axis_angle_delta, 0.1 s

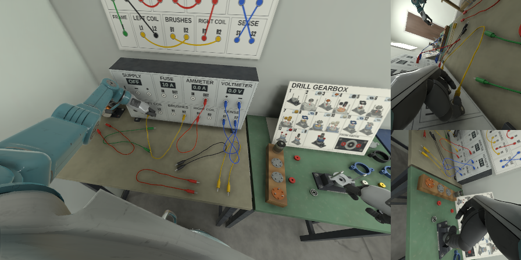R 376 -371 163, 30 -26 -92, 66 75 0, 11, tips 18 28 106, 17 66 108, 6 43 74. L 542 453 69, 45 -2 -89, 1 100 -2, 10, tips 15 -29 106, 17 -66 108, 6 -43 75. Base. Head 21 51. Camera 110 28 618, 59 23 -77, 36 -93 0

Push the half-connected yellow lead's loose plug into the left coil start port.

right position: 0.0 0.0 0.0; gripper: 1.1; thumb: 0.0 0.0 0.0; index: 0.0 0.0 -0.1; middle: 0.0 0.0 0.0
left position: -0.8 0.5 0.7; rotation: 0.73 0.61 -0.30 1.7; gripper: 0.9; thumb: 0.2 0.0 0.0; index: 0.0 0.0 0.0; middle: 0.0 0.0 0.0
base: 0.0 0.0 0.0
